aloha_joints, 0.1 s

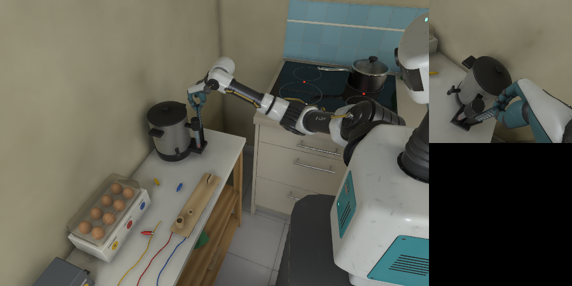R joints 29 48 81 41 -71 2, 537 -564 257, 7 -5 -100, 98 -18 8, 0, tips 15 39 124, 24 53 126, 7 54 125, -10 43 56, -22 41 51. Torso joints 437. Base. Camera 218 337 945, 20 -70 -69, -97 -22 -6
[0.501, 0.833, 1.408, 0.709, -1.236, 0.035, 0.00, 0.015, 0.039, 0.124, 0.024, 0.053, 0.126, 0.007, 0.054, 0.125, -0.010, 0.043, 0.056, -0.022, 0.041, 0.051, 0.437, 0.000, 0.000, 0.000]

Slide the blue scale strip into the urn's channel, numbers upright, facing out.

[0.470, 0.814, 1.384, 0.698, -1.186, 0.025, 0.00, 0.016, 0.051, 0.119, 0.022, 0.047, 0.122, 0.006, 0.048, 0.121, -0.010, 0.043, 0.055, -0.021, 0.041, 0.052, 0.437, 0.000, 0.000, 0.000]
